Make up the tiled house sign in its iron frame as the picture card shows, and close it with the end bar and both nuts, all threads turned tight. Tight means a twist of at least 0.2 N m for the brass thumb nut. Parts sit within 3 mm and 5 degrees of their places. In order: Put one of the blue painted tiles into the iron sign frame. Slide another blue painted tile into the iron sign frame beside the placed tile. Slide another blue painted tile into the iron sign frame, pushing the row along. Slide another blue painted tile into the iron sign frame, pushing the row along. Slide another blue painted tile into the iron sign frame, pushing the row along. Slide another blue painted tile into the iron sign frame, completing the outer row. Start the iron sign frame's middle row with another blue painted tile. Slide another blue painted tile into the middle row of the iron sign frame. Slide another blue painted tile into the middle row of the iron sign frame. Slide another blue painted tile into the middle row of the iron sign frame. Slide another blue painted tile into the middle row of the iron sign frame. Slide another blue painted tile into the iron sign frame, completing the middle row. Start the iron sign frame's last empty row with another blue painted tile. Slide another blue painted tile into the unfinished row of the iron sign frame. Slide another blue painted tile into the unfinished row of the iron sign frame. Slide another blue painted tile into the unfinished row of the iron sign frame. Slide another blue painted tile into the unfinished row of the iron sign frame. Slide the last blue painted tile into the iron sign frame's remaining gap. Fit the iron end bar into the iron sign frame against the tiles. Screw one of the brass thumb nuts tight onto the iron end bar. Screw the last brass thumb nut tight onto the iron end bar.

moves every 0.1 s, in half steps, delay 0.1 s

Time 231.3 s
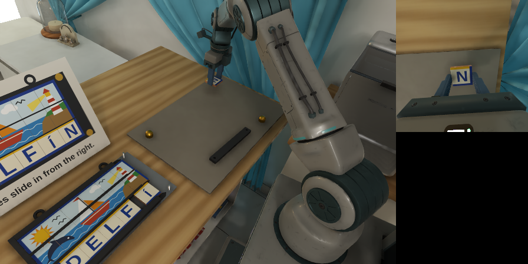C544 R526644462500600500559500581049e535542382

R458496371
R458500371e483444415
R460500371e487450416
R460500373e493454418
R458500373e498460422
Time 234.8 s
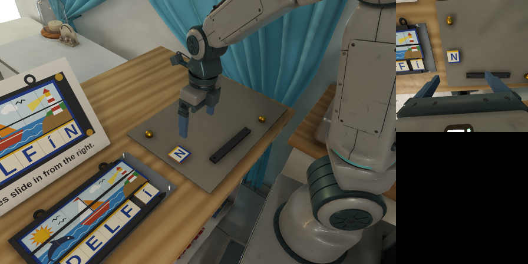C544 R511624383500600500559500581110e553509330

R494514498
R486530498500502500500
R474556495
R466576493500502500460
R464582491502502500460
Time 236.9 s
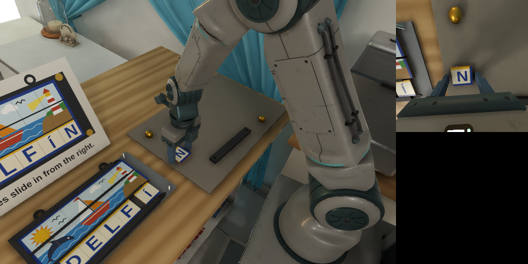C544 R501654381500600500561500580062e526522338

hold
R500500500500500500478
hold
hold
hold
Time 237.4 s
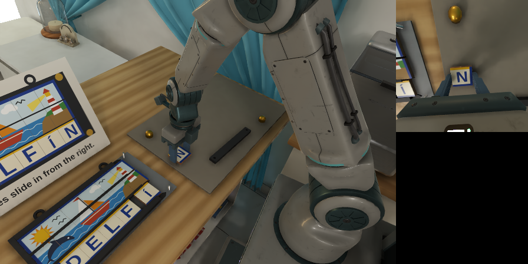C544 R501654381500600500561500580049e526522338

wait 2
R500482500
R500464496
R495448480500498500500
R487450460
R478480439500498500500
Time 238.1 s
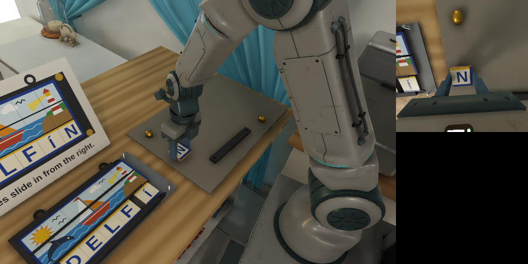C544 R500648379500600500560500580049e530519335

R476514433500498500500
R482528449
R489522470500498500500
R496512486
hold
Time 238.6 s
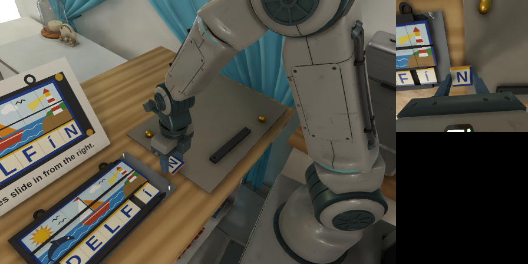C544 R496649365500600500559500581049e530518328

hold
hold
hold
R494508494
R490516486
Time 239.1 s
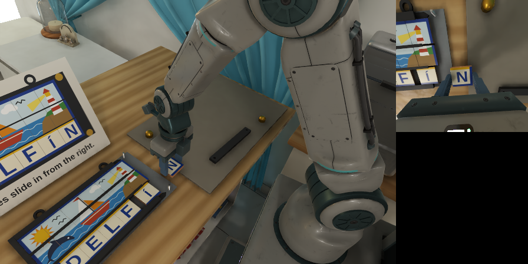C544 R495649365500600500559500581049e530518328

R485524478
R481526471
R479520469
R477510467
R475502465
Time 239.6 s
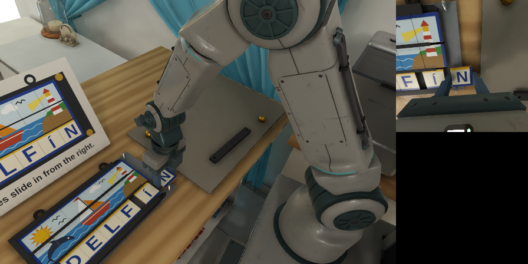C544 R491655359500600500559500581049e525521326

R475500465500500500510
R479500471500500500508
R487500480
R492500490
hold
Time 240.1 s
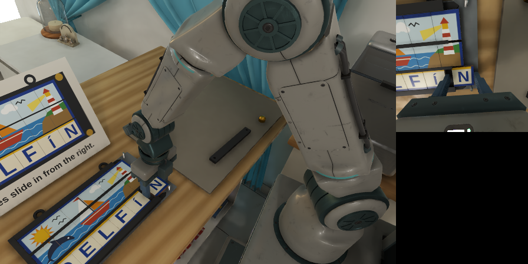C544 R486655352500600500559500581057e523522321

hold
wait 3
R500498500492500506500
R500496500486500510500
R500494502482500513500
R498494498484500511500
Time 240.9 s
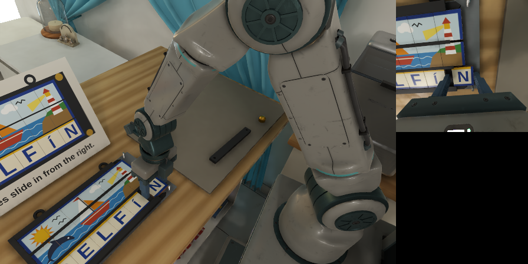C544 R486654351495600494558508581057e526521328

R494494492488500510500
R490496486
R489500484496500502500
R491500484
R494500490
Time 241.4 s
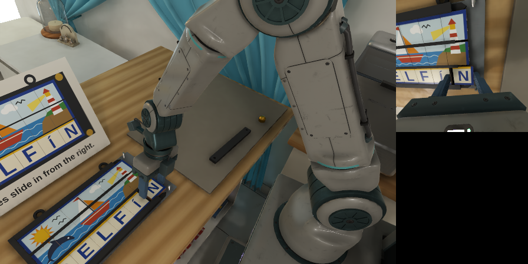C544 R484653349490599486558517580057e527520332

R496500494
hold
R498500500
Re496500492
hold
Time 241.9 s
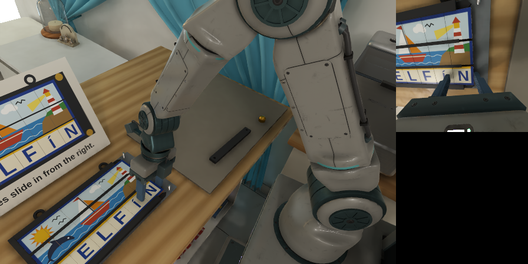C544 R483653347490598486558517580057e527520331

hold
R500486500
R502470502
R516458511500496500500
R535456527502490500481
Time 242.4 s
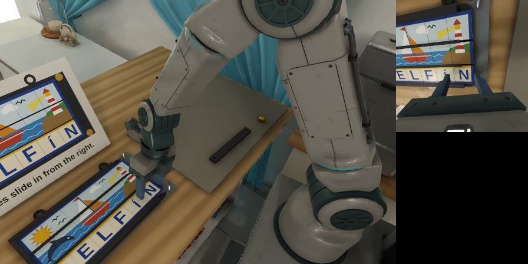C544 R483651348490598486558518580057e529519329

R562466552504474498500
R586480571504458496500
R597492581506440496500
R601498583508428496500
R601502583510422496500
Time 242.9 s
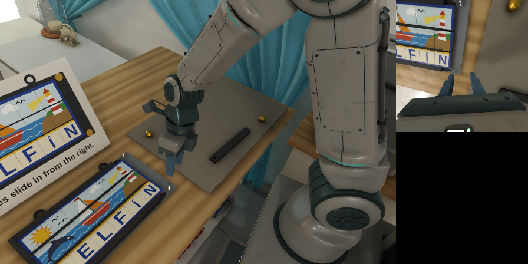C544 R500643362495599487532514594038e540514334

R601502585510422498500
R601502587510422500500
R601504585510422500500
R595506583510422502500
R590508579508426502500
